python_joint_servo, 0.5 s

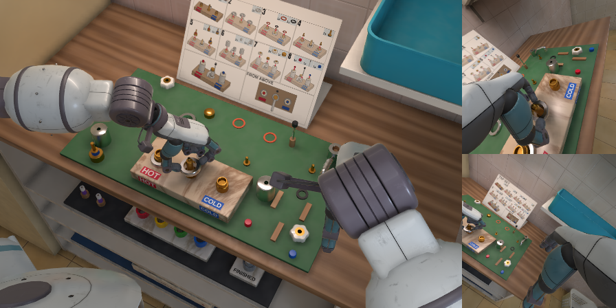R joints 145 47 -70 119 90 -88 48, 627 -79 364, 0 0 -100, 90 44 0, 119, tips 21 -14 152, 30 130 154, 6 130 155. L joints 119 83 -80 129 79 -62 31, 602 322 65, -11 -4 -99, -94 34 9, 27, tips 24 -25 134, 25 -90 135, 9 -56 79. Torso joints 275. Base. Camera 237 -276 1043, 38 46 -80, 76 -65 -1
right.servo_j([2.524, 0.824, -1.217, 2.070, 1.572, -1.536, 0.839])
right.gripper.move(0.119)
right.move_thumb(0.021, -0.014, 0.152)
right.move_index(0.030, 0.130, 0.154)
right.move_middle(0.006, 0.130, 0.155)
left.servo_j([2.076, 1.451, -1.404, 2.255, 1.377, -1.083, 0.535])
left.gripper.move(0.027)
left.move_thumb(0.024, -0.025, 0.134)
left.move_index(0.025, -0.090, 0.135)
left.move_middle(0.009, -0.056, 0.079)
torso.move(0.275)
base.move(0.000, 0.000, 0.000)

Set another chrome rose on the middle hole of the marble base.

left.servo_j([2.036, 1.451, -1.420, 2.255, 1.333, -1.044, 0.544])
left.gripper.move(0.012)
left.move_thumb(0.025, -0.039, 0.130)
left.move_index(0.027, -0.077, 0.130)
